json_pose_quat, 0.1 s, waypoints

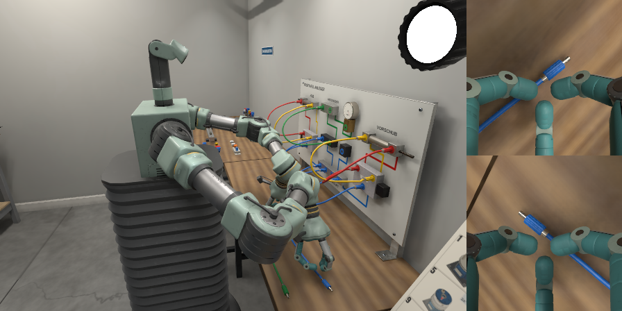R 426 -413 33, 7 -47 -88, -13 87 -47, 15, tips 0 -16 132, 13 8 131, -13 8 131. L 428 -52 33, 6 47 -88, 13 87 47, 15, tips 0 16 132, 13 -8 131, -13 -8 132. Base. Camera 95 -955 610, 16 92 -35, 98 -18 -4
{"right": {"position": [0.426, -0.413, 0.033], "rotation": [0.018, -0.071, 0.967, -0.242], "gripper": 0.015, "thumb": [0.000, -0.016, 0.132], "index": [0.013, 0.008, 0.131], "middle": [-0.013, 0.008, 0.131]}, "left": {"position": [0.428, -0.052, 0.033], "rotation": [0.015, 0.069, 0.968, 0.242], "gripper": 0.015, "thumb": [0.000, 0.016, 0.132], "index": [0.013, -0.008, 0.131], "middle": [-0.013, -0.008, 0.132]}, "base": [0.000, 0.000, 0.000]}

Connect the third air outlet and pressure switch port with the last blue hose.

{"right": {"position": [0.428, -0.416, 0.010], "rotation": [0.017, -0.073, 0.968, -0.238], "gripper": 0.013, "thumb": [0.000, -0.016, 0.133], "index": [0.013, 0.008, 0.132], "middle": [-0.014, 0.008, 0.132]}, "left": {"position": [0.430, -0.049, 0.010], "rotation": [0.022, 0.062, 0.969, 0.239], "gripper": 0.013, "thumb": [0.000, 0.016, 0.133], "index": [0.014, -0.008, 0.133], "middle": [-0.014, -0.008, 0.133]}}
